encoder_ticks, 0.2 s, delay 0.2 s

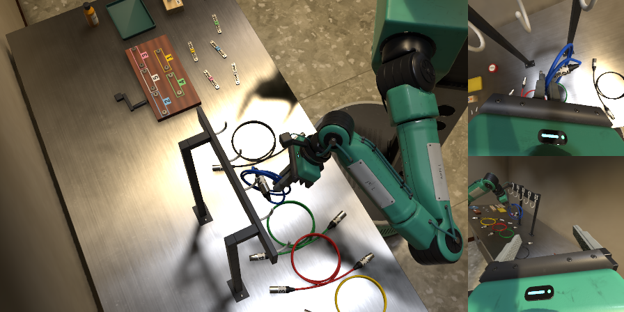R joints 56 17 -13 128 -99 77 -19, 465 -34 477, 25 96 -12, 89 -18 43, 110. L joints -47 64 83 141 69 -103 23, 339 558 293, 52 36 -78, 22 -93 -29, 6. Torso joints 652. Camera 297 1076 1505, 12 -43 -90, -98 -18 -4
2688,2244,1900,3508,926,2927,1830,110,1518,2778,2992,3648,2831,880,2314,6,652

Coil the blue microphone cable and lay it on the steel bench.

2689,2244,1900,3508,927,2927,1830,110,1528,2872,2767,3606,2741,1005,2690,0,652
